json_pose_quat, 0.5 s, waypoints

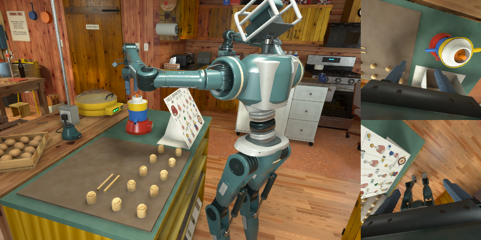R 396 -131 376, 0 0 -100, 0 -100 0, 110. L 482 457 291, 0 0 -100, 64 -77 0, 73. Base. Camera -599 882 566, 77 -53 -36, -56 -83 3
{"right": {"position": [0.396, -0.131, 0.376], "rotation": [0.000, -1.000, 0.000, 0.000], "gripper": 0.110}, "left": {"position": [0.482, 0.457, 0.291], "rotation": [0.001, 0.941, 0.338, 0.001], "gripper": 0.073}, "base": [0.000, 0.000, 0.000]}

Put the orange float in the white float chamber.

{"right": {"position": [0.395, -0.131, 0.376]}, "left": {"position": [0.449, 0.479, 0.285], "rotation": [0.000, 0.941, 0.338, -0.002], "gripper": 0.110}}
